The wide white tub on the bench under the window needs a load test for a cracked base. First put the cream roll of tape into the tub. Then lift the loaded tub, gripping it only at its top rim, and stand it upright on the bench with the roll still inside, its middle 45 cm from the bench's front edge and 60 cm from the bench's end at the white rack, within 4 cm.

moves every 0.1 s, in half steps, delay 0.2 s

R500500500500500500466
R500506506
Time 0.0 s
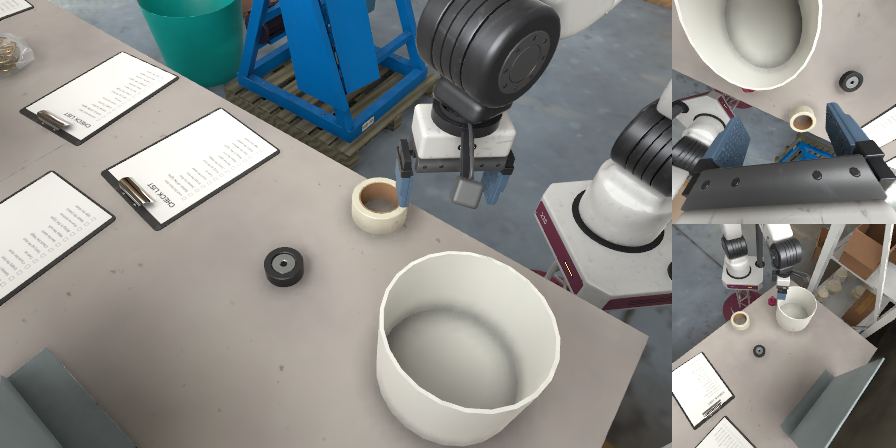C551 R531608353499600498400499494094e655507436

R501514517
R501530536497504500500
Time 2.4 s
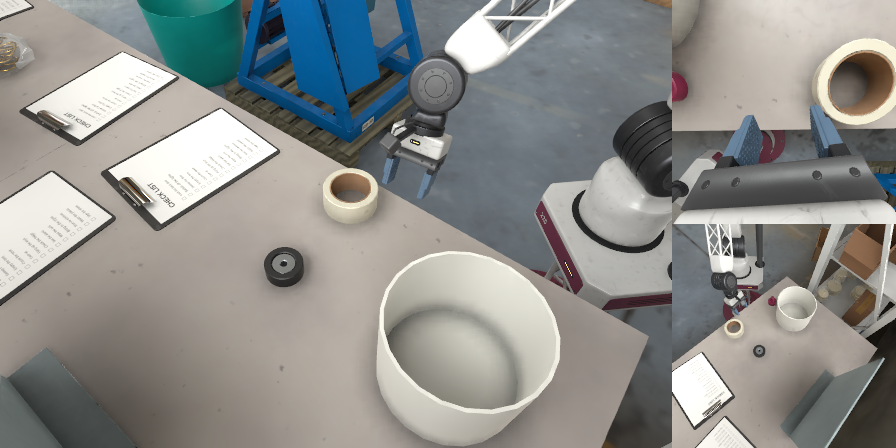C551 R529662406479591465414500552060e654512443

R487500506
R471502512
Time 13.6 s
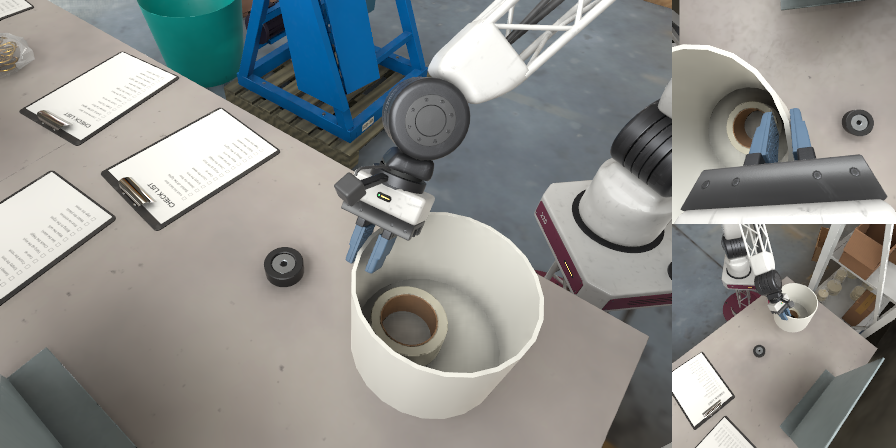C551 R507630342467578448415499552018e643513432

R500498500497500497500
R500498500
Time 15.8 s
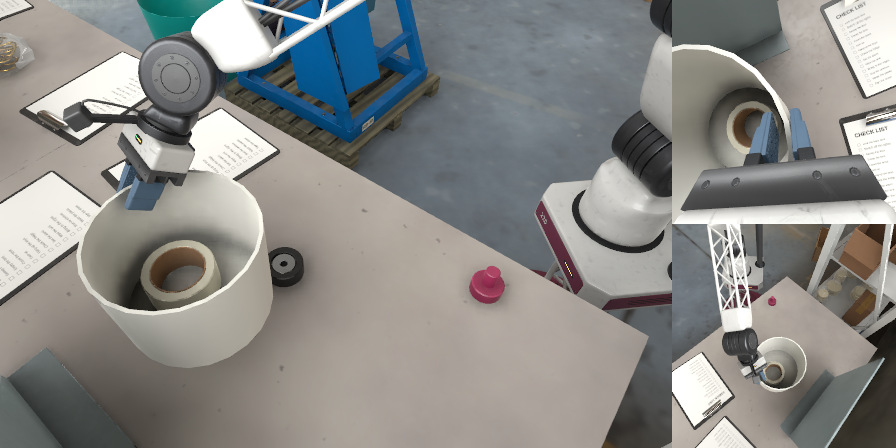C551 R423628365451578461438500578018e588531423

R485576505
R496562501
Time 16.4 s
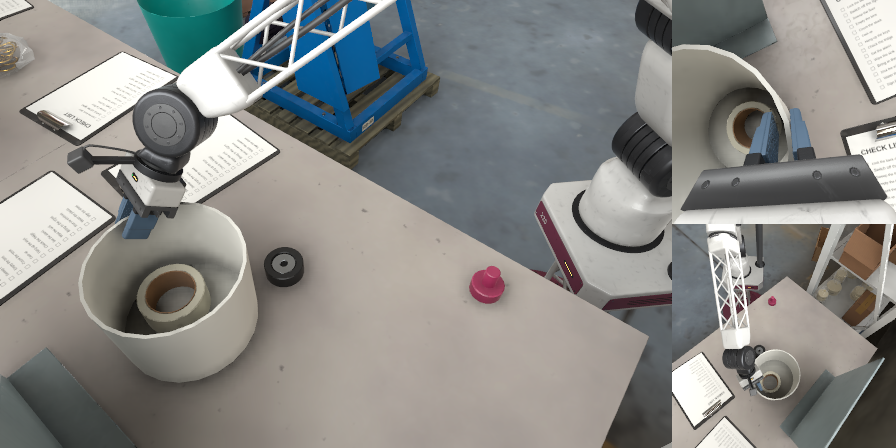C551 R418646366452578461438500578018e578538422

hold
hold
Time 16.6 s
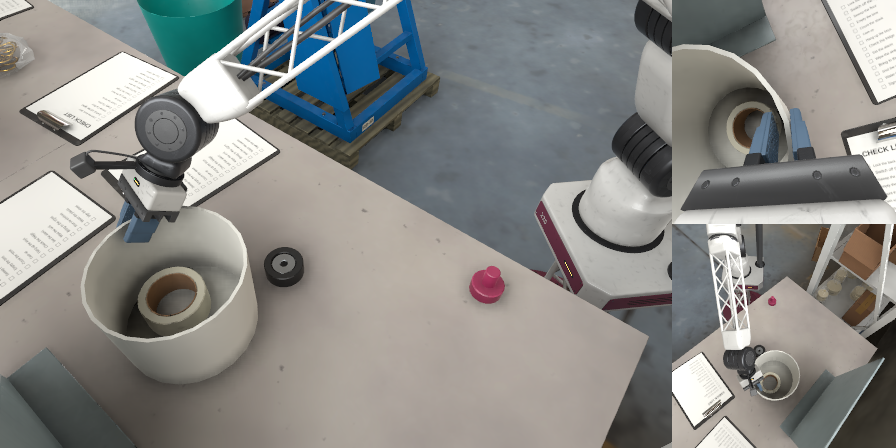C551 R418647366451578462438499578018e578538421

hold
hold
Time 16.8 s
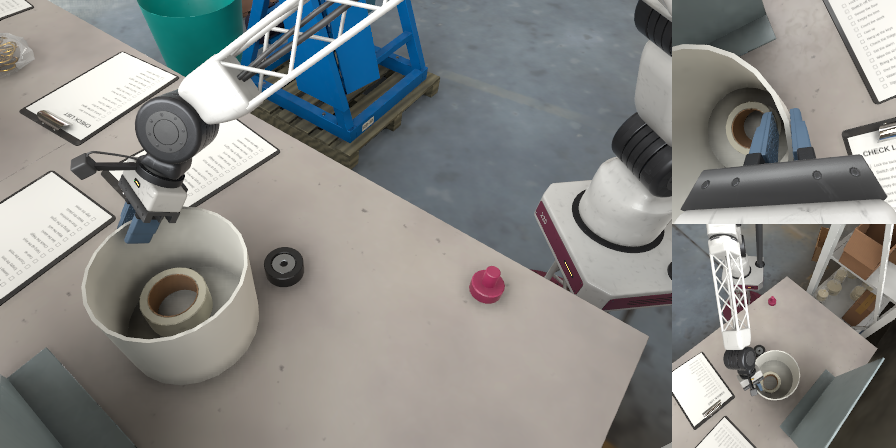C551 R418647366451578462438500578029e578538421

hold
hold
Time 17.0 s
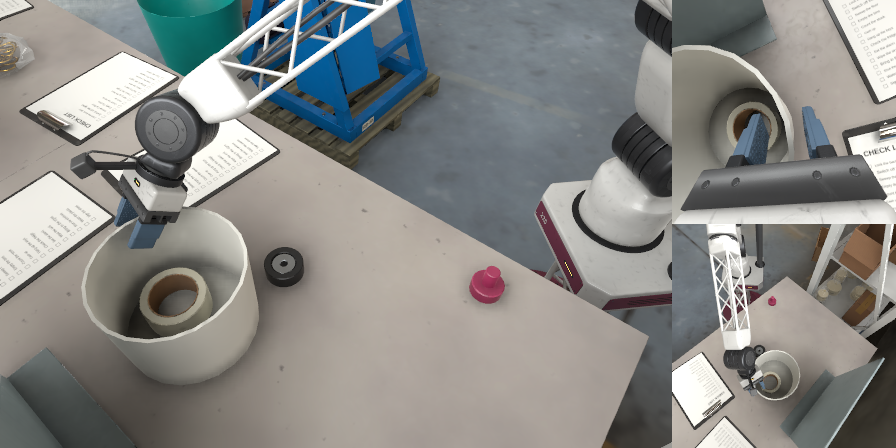C551 R418647366451578461438500578050e578538421

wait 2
R504488505500500500540
R512474511500500500540
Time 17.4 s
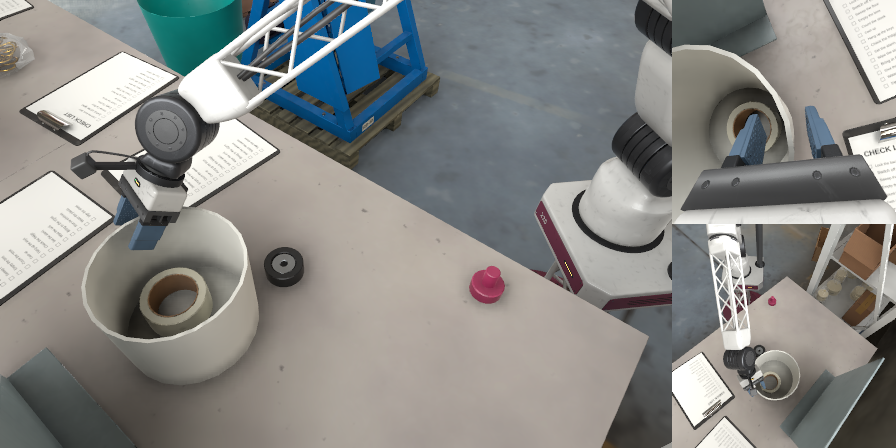C551 R418647366452578461438500578050e578538421

R523450517500500500540
R531430524500500500540
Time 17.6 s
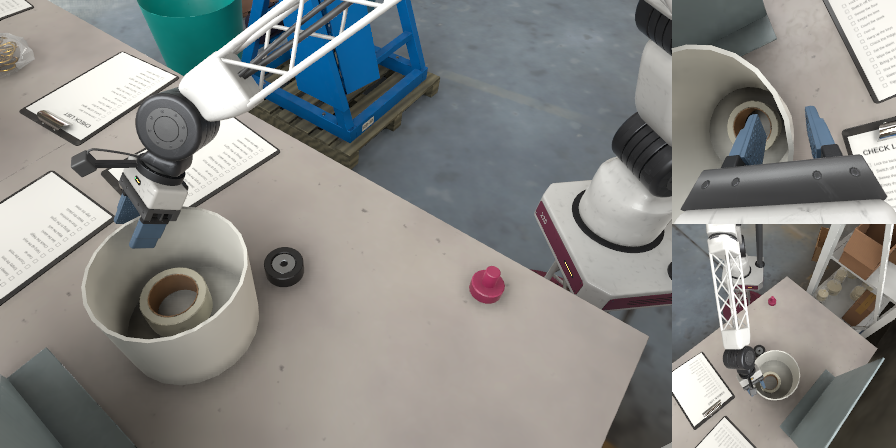C551 R419645367451578461438500578050e580537422

R535416528500500500539
R537414528
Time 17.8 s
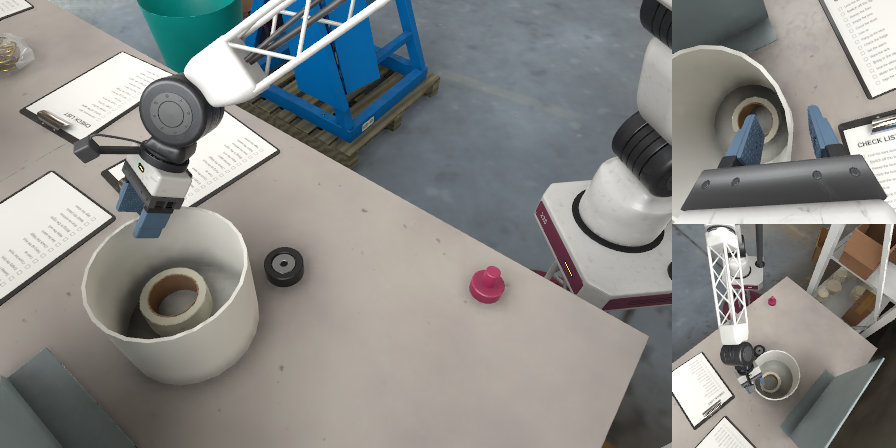C551 R423638370451578461438500578070e585533424

R535426525500500500500
R528438521
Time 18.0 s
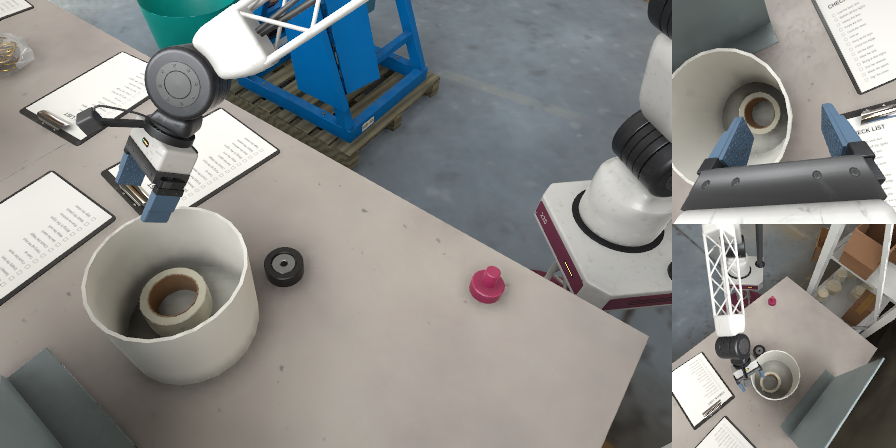C551 R426628373451578461438500578090e591529427

R517458514
R511474509
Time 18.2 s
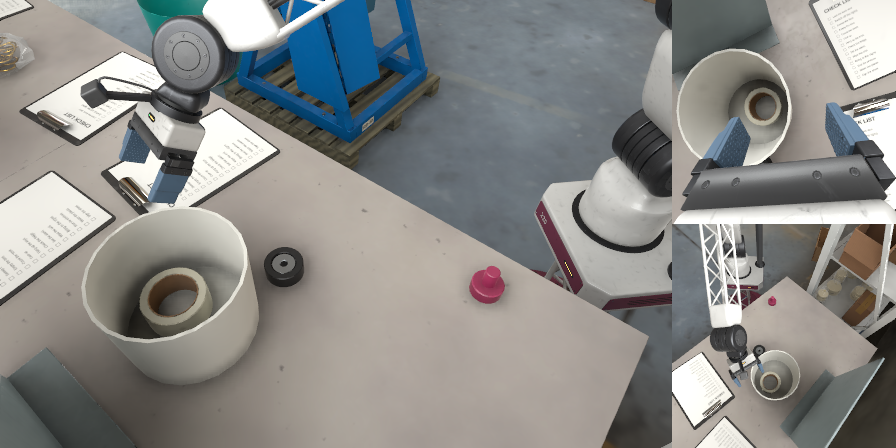C551 R430622375451578461438500578094e596526428

R505490506
R501494502
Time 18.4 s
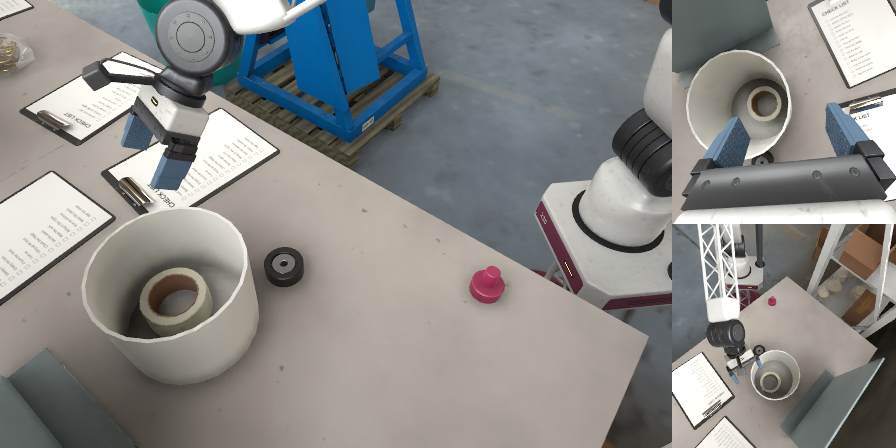C551 R431619376451578461438500578094e598524429

hold
hold
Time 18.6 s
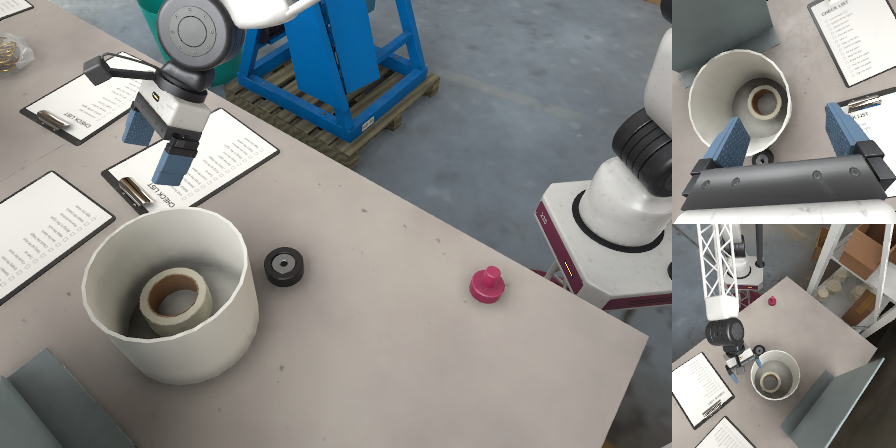C551 R431618377451578461438500578094e598524429

hold
hold
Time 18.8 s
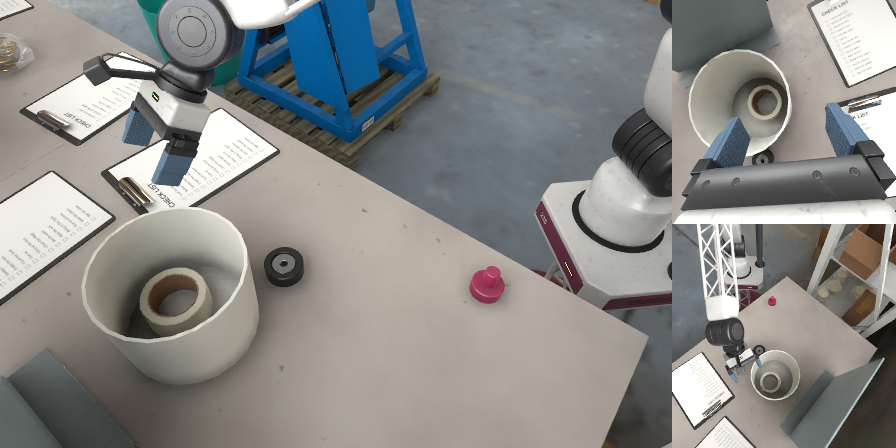C551 R431618377451578461438500578094e598524429

hold
hold
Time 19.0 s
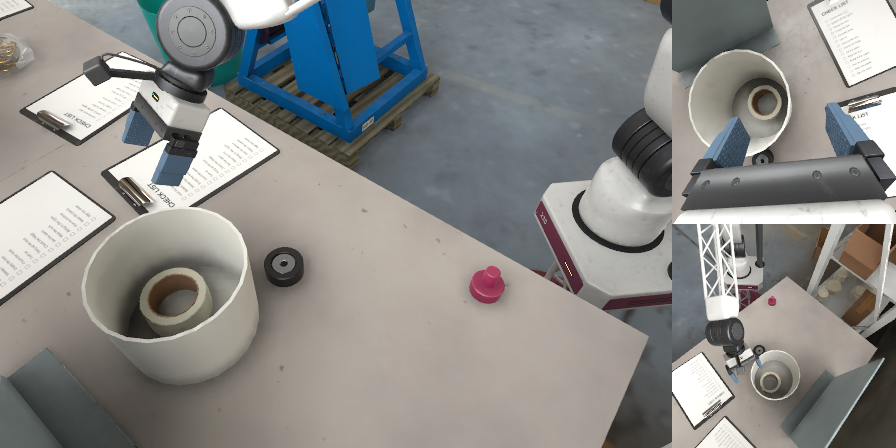C551 R431618377451578461438500578094e598524429

hold
hold
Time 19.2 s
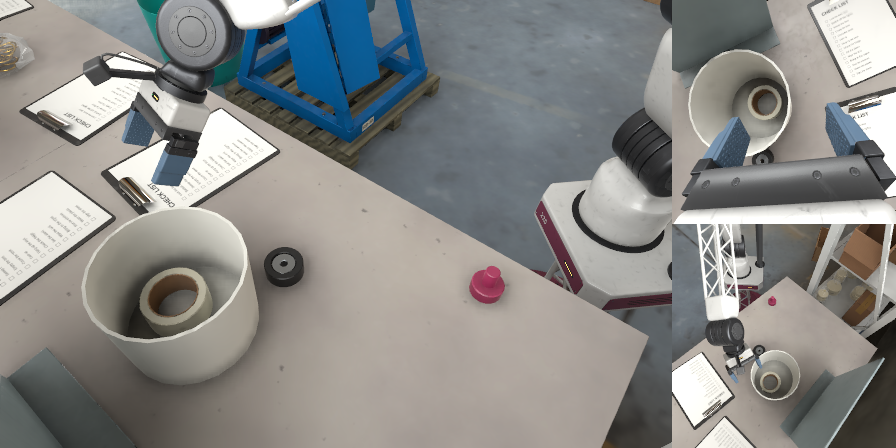C551 R431618377451578461438500578094e598524429

done
